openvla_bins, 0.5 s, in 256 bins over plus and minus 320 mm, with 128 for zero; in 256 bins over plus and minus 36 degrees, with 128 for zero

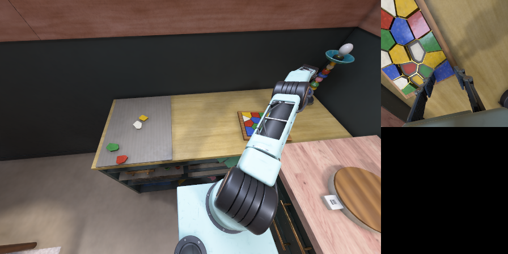R 580 -96 878, 6 59 80, 26 -78 56, 57. Base. Head -6 54. Camera 1540, 0 -58 -81

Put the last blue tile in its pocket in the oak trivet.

128 130 130 128 128 131 90 128 128 128 128 128
